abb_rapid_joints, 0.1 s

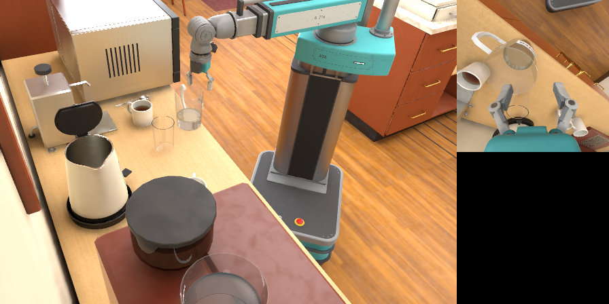R joints 47 14 56 0 -90 -41, 427 -402 176, 0 0 -100, 10 99 0, 60. Torso joints 771. Camera 1533 -55 908, -74 -15 -66, -26 96 6
MoveAbsJ [46.9,13.7,56.1,-0.1,-89.7,-40.9], vmax, fine, tool0;
g_MoveTo 59.8;
Set_torso [771.0];

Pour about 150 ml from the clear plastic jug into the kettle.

Set_torso [768.0];
